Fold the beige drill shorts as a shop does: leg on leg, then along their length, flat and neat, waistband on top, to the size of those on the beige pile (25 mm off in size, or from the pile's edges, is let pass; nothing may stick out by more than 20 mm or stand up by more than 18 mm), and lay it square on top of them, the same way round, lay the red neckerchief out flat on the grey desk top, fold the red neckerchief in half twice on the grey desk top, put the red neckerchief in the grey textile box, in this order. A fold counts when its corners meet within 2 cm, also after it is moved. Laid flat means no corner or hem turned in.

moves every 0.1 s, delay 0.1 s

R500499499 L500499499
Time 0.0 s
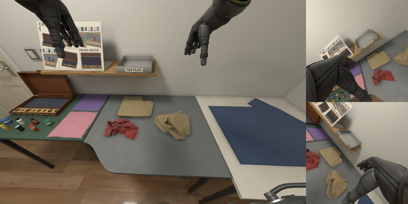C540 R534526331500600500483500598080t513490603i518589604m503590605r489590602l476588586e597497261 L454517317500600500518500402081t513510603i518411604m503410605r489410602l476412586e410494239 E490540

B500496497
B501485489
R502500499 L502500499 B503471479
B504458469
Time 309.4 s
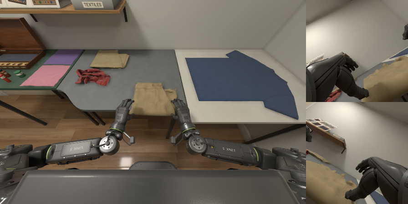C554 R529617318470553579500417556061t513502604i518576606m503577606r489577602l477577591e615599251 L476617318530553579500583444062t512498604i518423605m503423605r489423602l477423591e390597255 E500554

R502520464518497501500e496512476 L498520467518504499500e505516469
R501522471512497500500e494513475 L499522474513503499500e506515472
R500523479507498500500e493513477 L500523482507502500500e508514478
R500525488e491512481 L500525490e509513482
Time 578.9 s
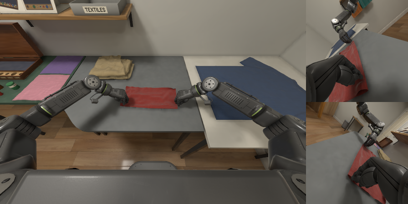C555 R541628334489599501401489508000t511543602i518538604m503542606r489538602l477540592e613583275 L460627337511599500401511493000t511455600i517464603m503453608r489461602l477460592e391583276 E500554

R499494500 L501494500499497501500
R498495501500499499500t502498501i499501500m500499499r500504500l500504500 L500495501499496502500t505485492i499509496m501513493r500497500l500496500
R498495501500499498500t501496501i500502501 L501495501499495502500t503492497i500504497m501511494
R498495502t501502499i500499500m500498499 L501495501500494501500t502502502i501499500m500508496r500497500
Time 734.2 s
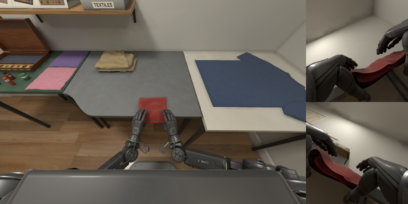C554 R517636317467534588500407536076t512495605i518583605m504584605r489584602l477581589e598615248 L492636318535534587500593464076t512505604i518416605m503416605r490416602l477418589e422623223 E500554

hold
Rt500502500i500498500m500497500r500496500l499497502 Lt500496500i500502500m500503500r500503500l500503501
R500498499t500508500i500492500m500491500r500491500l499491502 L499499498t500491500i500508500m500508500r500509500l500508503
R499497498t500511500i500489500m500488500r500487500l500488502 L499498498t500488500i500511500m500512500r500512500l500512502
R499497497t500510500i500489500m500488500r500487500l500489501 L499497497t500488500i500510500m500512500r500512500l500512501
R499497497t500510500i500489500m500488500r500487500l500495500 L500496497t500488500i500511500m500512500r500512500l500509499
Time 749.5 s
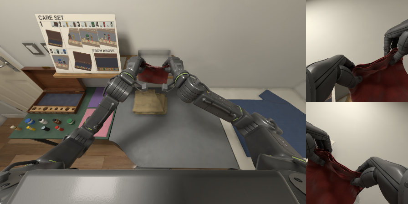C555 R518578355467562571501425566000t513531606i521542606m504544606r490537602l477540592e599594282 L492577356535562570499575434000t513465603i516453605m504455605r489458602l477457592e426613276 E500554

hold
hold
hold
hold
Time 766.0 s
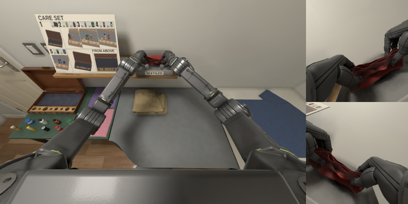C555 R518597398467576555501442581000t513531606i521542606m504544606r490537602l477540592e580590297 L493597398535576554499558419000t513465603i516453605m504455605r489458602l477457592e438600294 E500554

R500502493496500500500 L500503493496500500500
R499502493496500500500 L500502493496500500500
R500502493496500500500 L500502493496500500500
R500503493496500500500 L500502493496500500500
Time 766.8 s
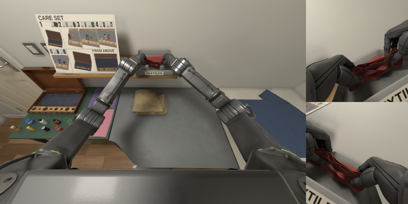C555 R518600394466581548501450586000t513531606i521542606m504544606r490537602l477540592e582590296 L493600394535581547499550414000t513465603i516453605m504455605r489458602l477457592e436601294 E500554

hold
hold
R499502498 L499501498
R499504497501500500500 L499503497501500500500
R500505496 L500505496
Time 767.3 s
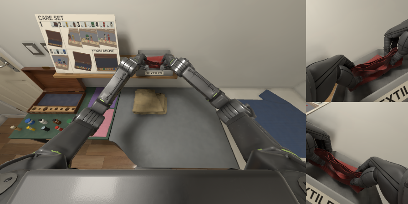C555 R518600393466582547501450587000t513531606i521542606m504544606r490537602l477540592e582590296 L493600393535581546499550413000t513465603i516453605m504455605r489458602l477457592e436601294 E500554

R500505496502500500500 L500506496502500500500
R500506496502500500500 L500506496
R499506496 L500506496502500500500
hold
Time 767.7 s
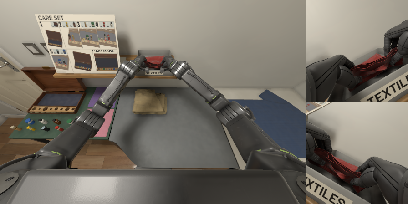C555 R518603392467581549501448586000t513531606i521542606m504544606r490537602l477540592e582592295 L493602393535581548499552414000t513465603i516453605m504455605r489458602l477457592e436603292 E500554

hold
R500500498
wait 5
R500499499501500500500r500499499
Rt501522492i496491496m500496497r500503500l499503500 Lt501489496i501508497m500502499r500498500l500497500
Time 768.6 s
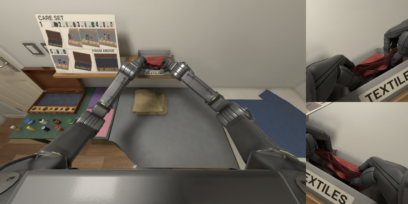C555 R518603392466580549501448586000t513531606i521542606m504544606r490537602l477540592e582593294 L493603392535580549499552415000t513465603i516453605m504455605r489458602l477457592e436603291 E500554

Rt500507497i497502500m500504499r500509501l499509501 Lt500500499i501500499m500496500r500493500l499494500
Rt500495498i498511500m500509499r499517502l499514500 Lt499509501i501494500m500492500r500489500l500489500
Rt500491499m500509500r500514501l500511500 Lt499511501i501493500m500492500r501492499l500492500
Rt500490499i499511499m500507500r500508499 Lt499510502r501493500l500494500
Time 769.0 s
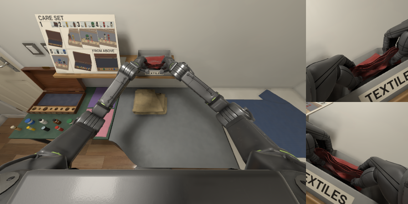C555 R518603392466580550501448585002t513532605i519546606m503549605r489547603l476548593e582593294 L493603392535580549499552415004t513467603i517451605m503451605r489452602l476451592e436603291 E500554

Rt500495500i499505499m500503500l501504499 Lt500504501l500495500
Rt500499500i499502500l501503499 Li500499500
hold
hold
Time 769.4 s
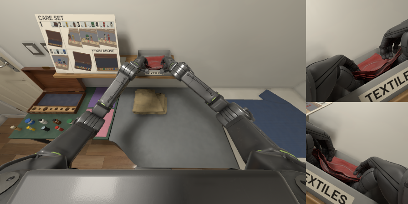C555 R518603392466580550501448585019t513523604i517555605m503555605r489555602l477556592e582593294 L493603392535580549499552415018t512476605i518445605m503445605r490445602l477443592e436603291 E500554

Ri500499500
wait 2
R500499498497500500500 L500499498497500500500
R500499498494500500500 L500499498494500500500
R500499497492500500500 L500499497492500500500
R500498497491500500500 L500498497492500500500
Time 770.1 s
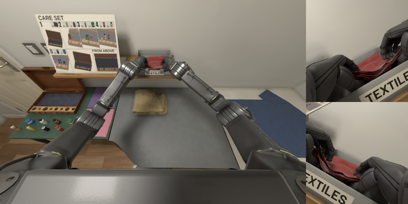C555 R518603392466582547501450587018t513524604i517554605m503555605r489555602l477557591e582592295 L493603392535582546499549413018t513476605i518445605m503445605r490445602l477443592e436603292 E500554

R500498497491500500500 L500497497491500500500
R500497497490500500500e500486508 L499498497490500500500
R500497496489500500500 L499498496489500500500
R500497496489500500500 L500497496489500500500
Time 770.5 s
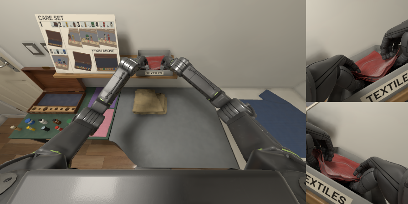C555 R518603391466586538501460592018t513524604i517554605m503555605r489555602l477557591e582589297 L493603391535586537499540408018t513476605i518445605m503445605r490445602l477443592e436600294 E500554

R500497496488500500500 L500497496488500500500
R499497496487500500500 L500497496487500500500
R499496495486500500500 L500496495486500500500
R500495495486500500500 L500495495487500500500e501480513
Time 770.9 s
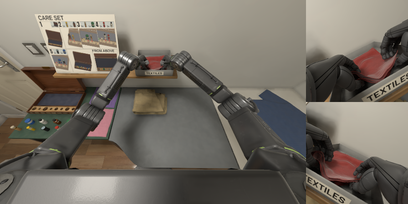C555 R518603389466591525501474597018t513524604i517554605m503555605r489555602l477557591e582584299 L493603390535591524499526403018t513476605i518445605m503445605r490445602l477443592e438596297 E500554

R500494495490500500500 L500494495490500500500e497481511
R500493495494500500500 L499493495494500500500e494484509
R500490495 L499489495
R500486495 L500486495
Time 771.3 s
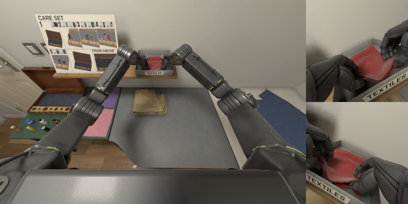C555 R518601388466593512501488599018t513524604i517554605m503555605r489555602l477557591e580580302 L493601388535593511499512401018t513476605i518445605m503445605r490445602l477443592e436590301 E500554

R500483496 L500483496
R500482496 L500482496
R500483495 L500483496
R500484495 L500484495
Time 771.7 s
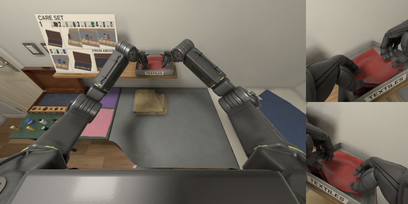C555 R518596387466593512501488599018t513524604i517554605m503555605r489555602l477557591e581579302 L493596387535593511499512401018t513476605i518445605m503445605r490445602l477443592e436588302 E500554

R500485494501500500500 L500485494501500500500
R500486494502500500500 L499486494502500500500e494492503
R500487494 L499486494e491491502
R499487494503500500500 L500486493503500500500e490491502
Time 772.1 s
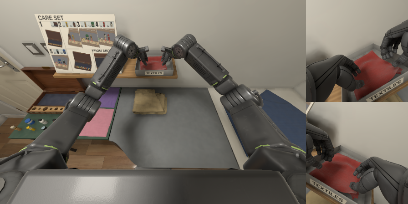C555 R518591385466593513501487599018t513524604i517554605m503555605r489555602l477557591e582577302 L493591386535593512499513401018t513476605i518445605m503445605r490445602l477443592e435587303 E500554

R499488494503500500500 L500488493503500500500e491492501
R500488493504499500500 L500489493504500500500e491493501
R500489493504500500500 L500489494503500500500e491492501
R500490494503500500500 L500490494503501500500e493494501
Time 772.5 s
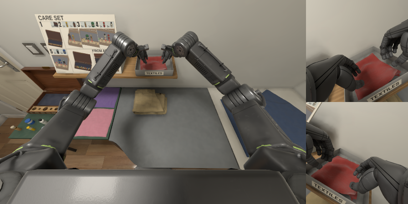C555 R518586383466593517501483598018t513524604i517554605m503555605r489555602l477557591e584576302 L493586384535592516500518402018t513476605i518445605m503445605r490445602l477443592e430583303 E500554

R500493496502500500500 L500493496e497496501
Le498498500
hold
hold
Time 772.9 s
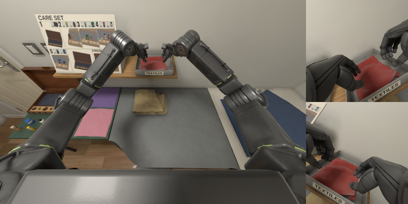C555 R518584383466592519501480598018t513524604i517554605m503555605r489555602l477557591e584576302 L493584383535592518499520402018t513476605i518445605m503445605r490445602l477443592e429582303 E500554

L500499498
Rt500502500i500497500m500498500r500498500l500498500
R500499499500497497500t500504500i500495500m500495500r500496500l500496500
R500499499501494493500t500504500i500495500r500496500l500495500
R499499500501492490500t500504500i500495500m500495500r500496500l500496500
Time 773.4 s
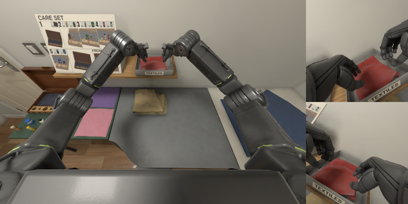C555 R518584383467592519500480598014t513526604i517552605m503553605r489553602l477555591e584576302 L493584383535592518499519402018t513476605i518445605m503445605r490445602l477443592e429582303 E500554

R499499500502491489500t500504500i500495500m500495500r500496500l500496500e497488505
R499500500502490489500t500504500i500495500m500495500r500496500l500496500
R499500501502489489500t500504500i500494500m500495500r500496500l500496500
R499500501501489489500t500504500m500495500r500496500l500495500
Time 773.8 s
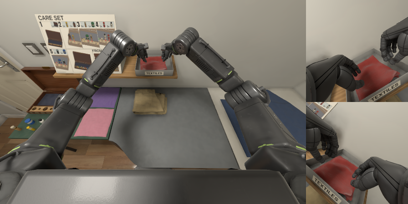C555 R518585383478596517485479597002t513531604i517545606m503546605r489547602l477549591e584572303 L493584383535592518499519402018t513476605i518445605m503445605r490445602l477443592e429582303 E500554

R499500501501488489500t500504500r500496500
R499501501501487489500m500499500r500497500
R500501501501486489500t501509497i500494498m500498499
R499501501501486490500t502520491i499488495m500494497
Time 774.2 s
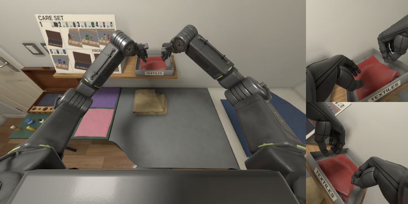C555 R518585384489598516468482593000t513534605i518543606m503542605r489543602l476544591e582569305 L493584383535592518499519402018t513476605i518445605m503445605r490445602l477443592e429582303 E500554

R500502501501486491500t503523489i498486494m501493497
R499502501501485492500t502513495i499491497m501497499
R500502501500484492500t501501500i498498499m500501500
R500502501500484493500t500499501
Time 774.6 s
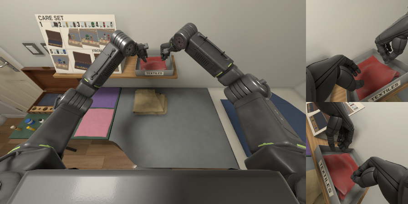C555 R518586385496599515452485586000t513539603i520541605m504541605r489542602l476544591e581567305 L493584383535592518499519402018t513476605i518445605m503445605r490445602l477443592e429582303 E500554

R500503502499483494500t500499500i499500500
R499504502499482495500t501502499i500499500
R499504502498480496500
R499505503498479496500m500499500
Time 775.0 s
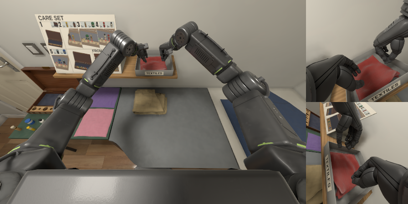C555 R518587386501599514434490575000t512536604i518542605m503541605r489542602l476544591e579566307 L493584383535592518499519402018t513476605i518445605m503445605r490445602l477443592e429582303 E500554

R499506503497478496500t500502499
R500508502498479496500
R499508502498481496500
R500509501498484496500
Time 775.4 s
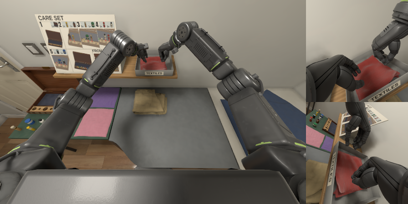C555 R518590387502599511417496555000t512536604i518543606m503541605r489542602l476544591e573564308 L493584383535592518499519402018t513476605i518445605m503445605r490445602l477443592e429582303 E500554

R500510501499487497500
R500511500499491498500
R501512499500494499500
R503515498
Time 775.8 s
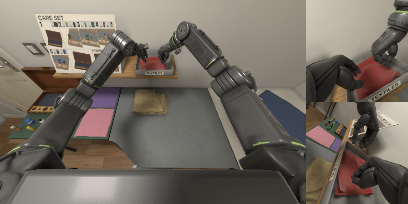C555 R518594388504599510408500540000t512536604i518543606m503541605r489542602l476544591e568563310 L493584383535592518499519402018t513476605i518445605m503445605r490445602l477443592e429582303 E500554

R504518497
R503513497
hold
R500501498
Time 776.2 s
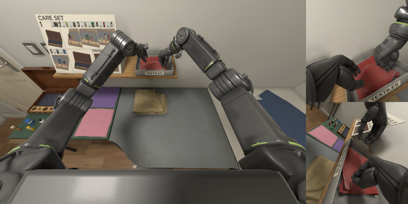C555 R519600388504599510407500538000t512536604i518543606m503541605r489542602l476544591e568566309 L493584383535592518499519402018t513476605i518445605m503445605r490445602l477443592e429582303 E500554

hold
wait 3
R501499497
hold
hold
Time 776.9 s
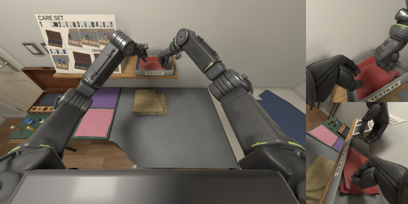C555 R519600388504599510407500538000t512536604i518543606m503541605r489542602l476544591e568566309 L493584383535592518499519402018t513476605i518445605m503445605r490445602l477443592e429582303 E500554

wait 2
R500500498
R501501497
R501503497
R501503497
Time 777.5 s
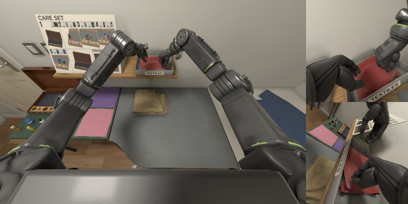C555 R519600388504599510407500538000t512536604i518543606m503541605r489542602l476544591e568567309 L493584383535592518499519402018t513476605i518445605m503445605r490445602l477443592e429582303 E500554

R501504497
R501503497
R501503497
R501503497
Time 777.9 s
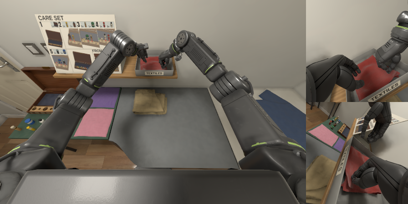C555 R520602388504599510407500538000t512536604i518543606m503541605r489542602l476544591e569568309 L493584383535592518499519402018t513476605i518445605m503445605r490445602l477443592e429582303 E500554

R501504497
R501503497
R501503497i500496499m500498500r500498500l500499500
R501503497t502514494i499489495m501495498r500496500l500495500
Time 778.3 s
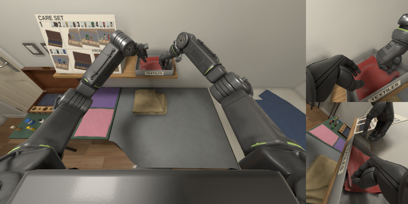C555 R520603387504599510407500538000t512536604i518543606m503541605r489542602l476544591e569569308 L493584383535592518499519402018t513476605i518445605m503445605r490445602l477443592e429582303 E500554

R501503497t504526486i497483492m501492496
R501503497t505531481i496482490m501491494l501497500
R501503497t505528483i495483491
R501504497
